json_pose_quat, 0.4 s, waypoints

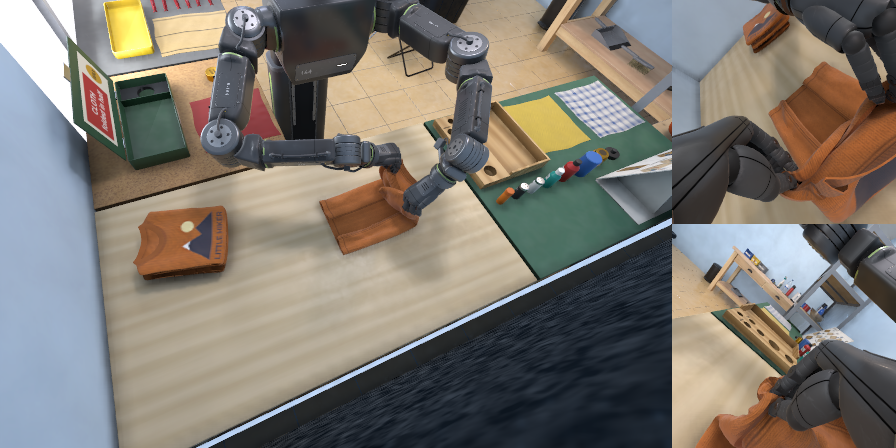R 463 58 121, 0 38 -93, 0 93 38, 0, tips 12 32 104, 18 44 106, 2 41 107, -10 38 102, -23 40 92. L 607 53 120, 0 18 -98, 0 98 18, 0, tips 11 -36 104, 18 -46 105, 4 -47 106, -11 -40 102, -23 -42 92. Base. Camera 908 -373 819, -40 26 -88, 41 91 8
{"right": {"position": [0.463, 0.058, 0.121], "rotation": [0.002, 0.002, 0.981, 0.193], "gripper": 0.000, "thumb": [0.012, 0.032, 0.104], "index": [0.018, 0.044, 0.106], "middle": [0.002, 0.041, 0.107], "ring": [-0.010, 0.038, 0.102], "little": [-0.023, 0.040, 0.092]}, "left": {"position": [0.607, 0.053, 0.120], "rotation": [0.001, 0.001, -0.996, -0.089], "gripper": 0.000, "thumb": [0.011, -0.036, 0.104], "index": [0.018, -0.046, 0.105], "middle": [0.004, -0.047, 0.106], "ring": [-0.011, -0.040, 0.102], "little": [-0.023, -0.042, 0.092]}, "base": [0.000, 0.000, 0.000]}

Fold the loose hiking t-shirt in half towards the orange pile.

{"right": {"position": [0.463, 0.041, 0.133], "rotation": [0.000, -0.002, 0.978, 0.209], "thumb": [0.017, 0.065, 0.086], "index": [0.016, 0.023, 0.095], "middle": [0.005, 0.028, 0.099], "little": [-0.023, 0.041, 0.092]}, "left": {"position": [0.608, 0.037, 0.133], "rotation": [0.003, 0.013, -0.996, -0.088], "thumb": [0.018, -0.067, 0.086], "index": [0.016, -0.027, 0.096], "middle": [0.004, -0.036, 0.101], "ring": [-0.011, -0.041, 0.102]}}
